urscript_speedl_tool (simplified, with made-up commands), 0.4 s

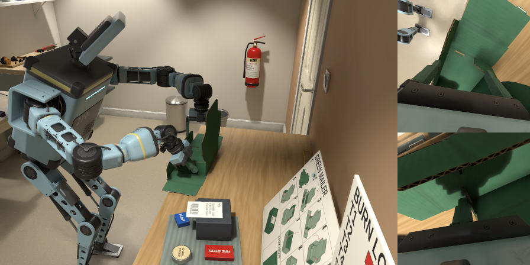R -17 731 1108, 54 84 6, 27 -24 93, 0. L 5 686 1343, -6 99 -9, 100 5 -6, 104. Base. Camera 1605, 0 45 89, 100 0 0

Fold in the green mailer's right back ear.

right: speedl(in_tool([-0.003, 0.080, 0.023, 0.19, -0.02, -0.10]), a=5)
right: rq_move(255)
left: speedl(in_tool([0.001, 0.001, 0.001, -0.01, 0.00, 0.00]), a=5)
left: rq_move(17)
set_base([0.000, 0.000, 0.000])
